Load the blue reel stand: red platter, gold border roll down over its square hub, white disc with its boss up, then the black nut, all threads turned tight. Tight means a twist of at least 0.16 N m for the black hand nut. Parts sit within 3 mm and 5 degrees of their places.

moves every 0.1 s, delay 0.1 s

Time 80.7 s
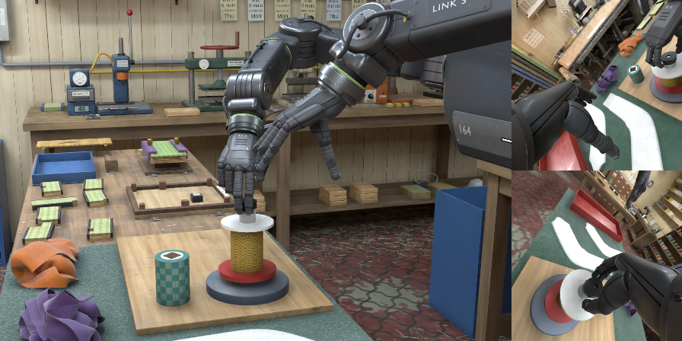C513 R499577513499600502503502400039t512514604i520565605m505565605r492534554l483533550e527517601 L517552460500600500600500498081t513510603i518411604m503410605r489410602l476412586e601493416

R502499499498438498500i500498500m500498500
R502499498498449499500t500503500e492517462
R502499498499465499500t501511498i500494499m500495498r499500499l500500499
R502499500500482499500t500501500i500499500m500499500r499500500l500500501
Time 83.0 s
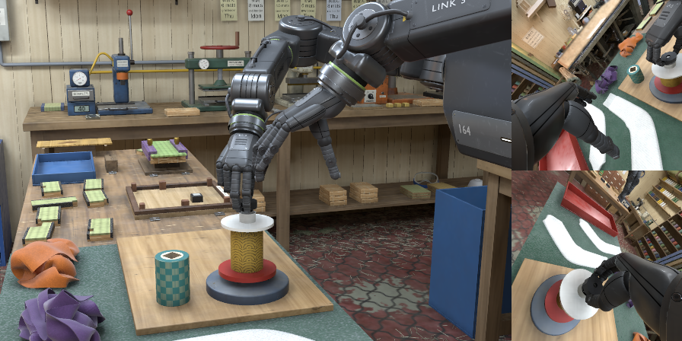C513 R499578513500600501460501409024t511522604i520560605m505558605r492534552l482534547e528510602 L517552460500600500600500498081t513510603i518411604m503410605r489410602l476412586e601493416

R502498499499562501500t506517495m500492497r500500498
R502498499499564502500t505515496i499490498m500493498r500500498l500500498e491501465
R503498498500564502500t505514496r500500498e492488449
R502499498501564501500m500494498r500501498l500501498e498469435
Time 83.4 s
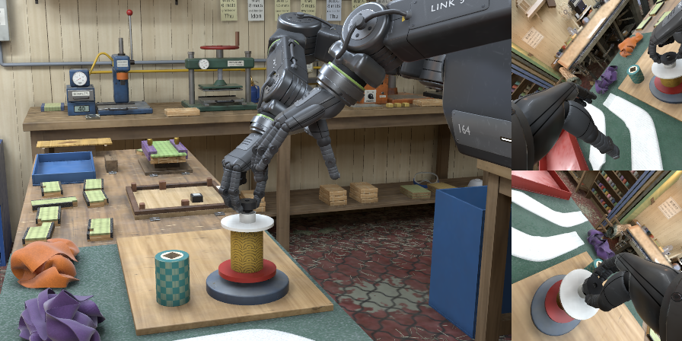C513 R500578513501600499408501462024t512522604i520560605m505558605r492534550l482534545e526509592 L517552460500600500600500498081t513510603i518411604m503410605r489410602l476412586e601493416

R502499498501557501500t504513497e505462433
R501498498501542502500r500501499e508469446
R501498499501523501500t502508498i499495499m500497499e508478466
R500498499501504501500t501501500i500499500m500499500r500499500l500499501e506485485
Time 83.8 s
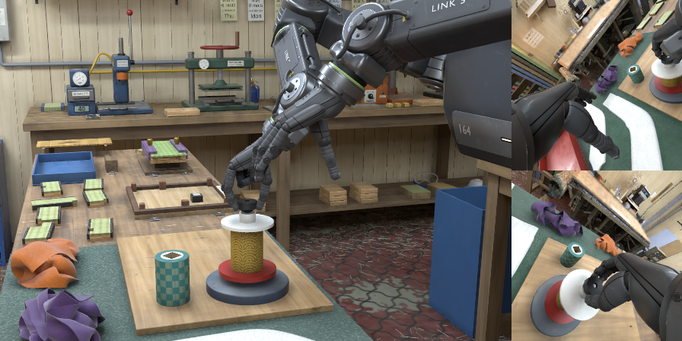C513 R500578512500600499403500524025t511521604i520559605m505558605r492535548l482535543e528498574 L517552460500600500600500498081t513510603i518411604m503410605r489410602l476412586e601493416

R500498500501484500500t501500500i500501500m500501500r500499501
R500498500501462500500t501499500i500502500m500502500
R501499501500446500500t501499500i500503500m500502500e497512550
R501499502500438500500t501498500i500503500m500502500
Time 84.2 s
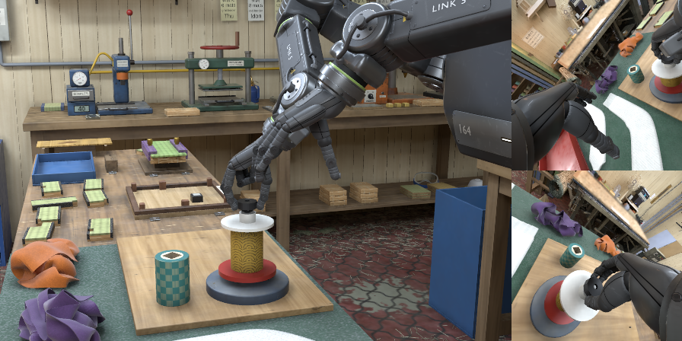C513 R500577512500600501400500498029t512519605i520561605m504560605r492534549l482534544e528496581 L517552459500600500600500498081t513510603i518411604m503410605r489410602l476412586e601493416

R501500502499437500500t501494500i500505500m500505500r500500502l500500501e500523555
R500500502499437500500i500503500m501505500l501499502
R500500502499440500500t500497500i500501500m501503500r500501504l501499504
R499498500499446501500t500499500r500500503e501512517
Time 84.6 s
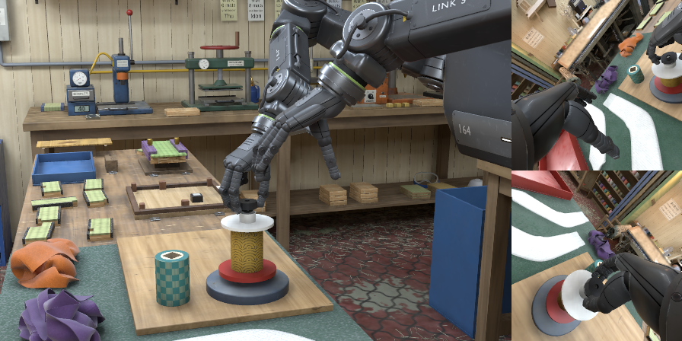C513 R500578512501600501430502428039t512514605i520566606m505565605r492534551l482533546e529502597 L517552460500600500600500498081t513510603i518411604m503410605r489410602l476412586e601493416

R498497499498451501500r500500503l500500503e496533515
R498498499499451500500
R499499501499446499500r500500502
R501500501499441499500t500501500i500499500m500499500l500500501
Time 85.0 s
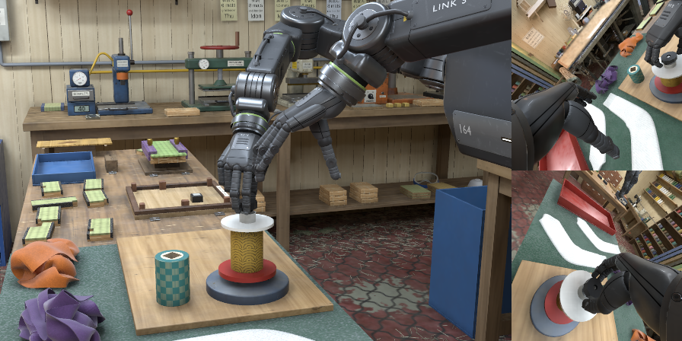C513 R499577512499600502487502401039t512513605i520565606m505565605r492534554l482533549e527514601 L517552460500600500600500498081t513510603i518411604m503410605r489410602l476412586e601493416

R502499500498438499500
R503499499498444499500
R502499499499458499500t501508499i500496499m500496499
R502500499500478499500t500502500i500498500m500498500
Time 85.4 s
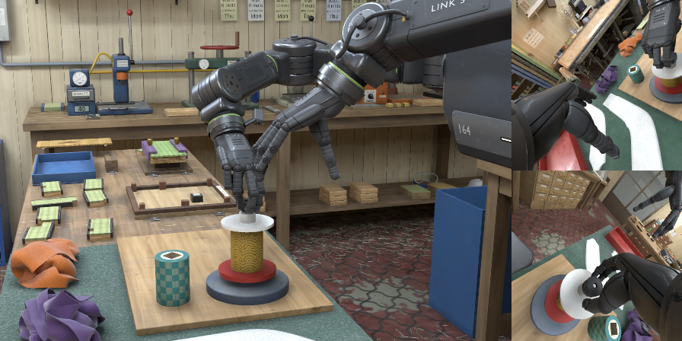C513 R499577512500600499555500417037t512514605i520564606m505564605r492534555l482533550e524525591 L517552460500600500600500498081t513510603i518411604m503410605r489410602l476412586e601493416

R502500500500497499500t500505500i500495500m500495500
R502499501501517500500t500503500i500496500m500496500e501494512
R501499502501538500500t500504500i500495500m500495500
R501499502500553500500t501507498i499497499m500498499e509479537
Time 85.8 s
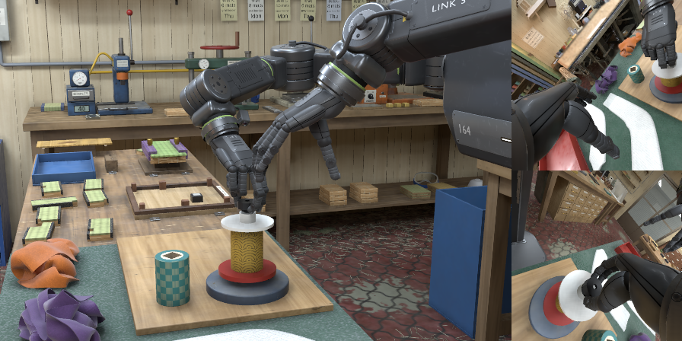C513 R499577512500600500555500416028t512518605i520559605m505559605r492534555l482533550e524523593 L517552460500600500600500498081t513510603i518411604m503410605r489410602l476412586e601493416

R501499502500560501500t503520494i498491497m500492497r500500498l500500498
R502499501499561501500t504530488i498485495m499487494l501500498
R502499501499557500500t504530488i498483495m499486494r500500497
R504499500498553500500t504530488i498482495m499485495l501501498e504477501
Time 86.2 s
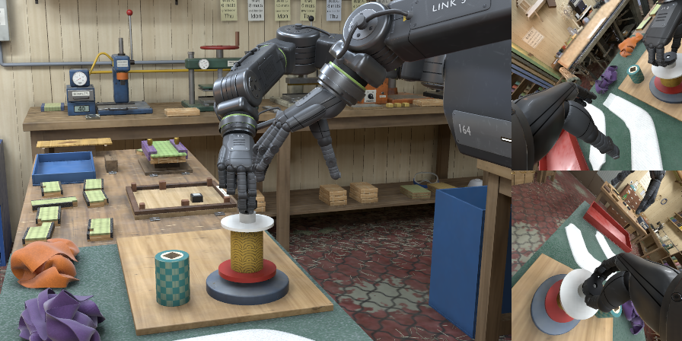C513 R499578512499600502485501401024t512522604i520559605m505558604r492534554l482533548e528511601 L517552460500600500600500498081t513510603i518411604m503410605r489410602l476412586e601493416

R503499500499554500500r500500498e499499496
R502499500499559501500t505527489m500486495r500500498l500500498
R501499500499563501500t506524492i498486497m500488496r500500498l500500498e492505474
R502499499499565502500t506519494i498488497m500491497r500500498e491496459
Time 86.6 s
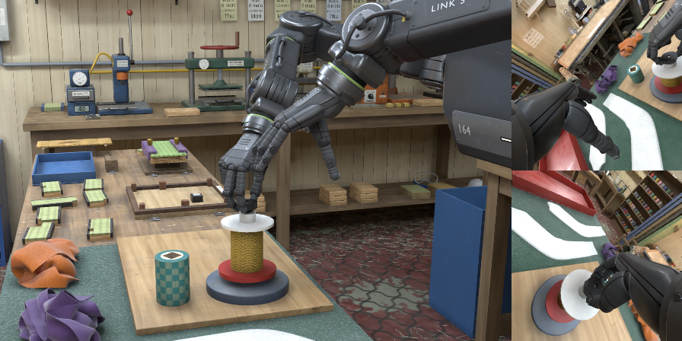C513 R500578513501600501425501434024t511522604i520559605m505558605r492534551l483533546e527510598 L517552460500600500600500498081t513510603i518411604m503410605r489410602l476412586e601493416

R502499499500565501500t504516496i498490498m500493498r500500498l500500498e494481444
R502499499500564501500t503513497i499491498m501494498r500500498e501466433
R501499499501551501500t503511497i499492498m501495498l500501498e506465439
R501498499501535502500t503509498i499493499m500496499l500501499e508474454
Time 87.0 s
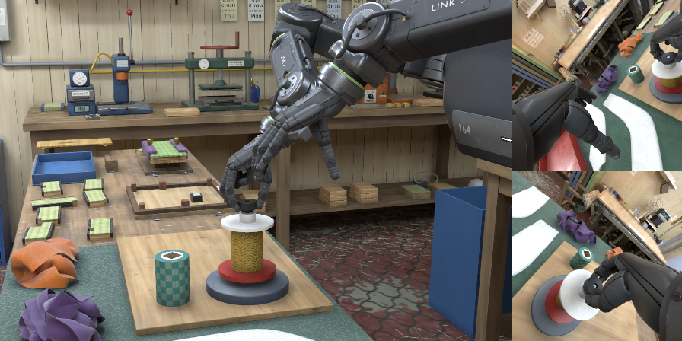C513 R500578512501600499400501507025t512521604i520559605m505558605r492534549l482533544e526501579 L517552460500600500600500498081t513510603i518411604m503410605r489410602l476412586e601493416

R501499500501514501500t501504499i499497499m500498499e508480474
R501499500501497501500t501500500i500501500m499500500r500500501l500499501
R500499500501474500500t501499500i500501500m500501500
R500499500500455500500t501499500i500502500m500502500e498505539
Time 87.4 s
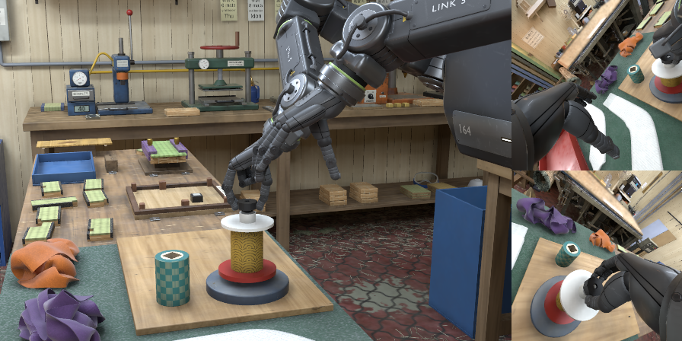C513 R500577512500600500402500521028t511519604i520560605m504559605r492534549l482534544e528496574 L517552460500600500600500498081t513510603i518411604m503410605r489410602l476412586e601493416

R501499501500442500500t500498500i500502500m500502500e497515555
R501499502499437500500t500496500i500505500m500504500
R500499503499437500500t500494500m500505500r500500502l500500502e502519551
R501500502499438500500t500496500i500502500m501504500l500500503
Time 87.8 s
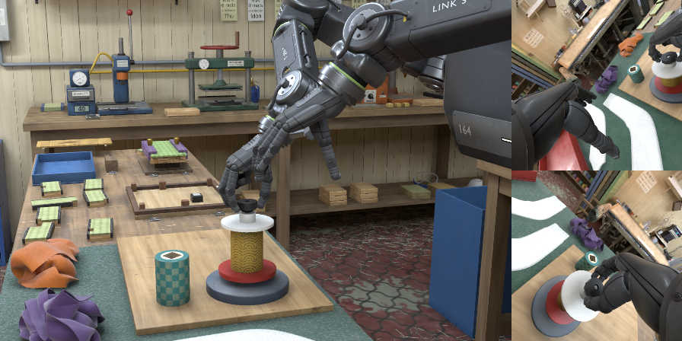C513 R500577512501600501412501453034t512516604i520564605m504563605r492534549l482533544e528500593 L517552460500600500600500498081t513510603i518411604m503410605r489410602l476412586e601493416

R500499501499442500500m501501500r499501504l501499503
R498498500498448501500r500500503l501499502e499520516
R498497499498452501500t501500500r500500503l500500501e495542516
R499499500499450500500r500500502l500500501
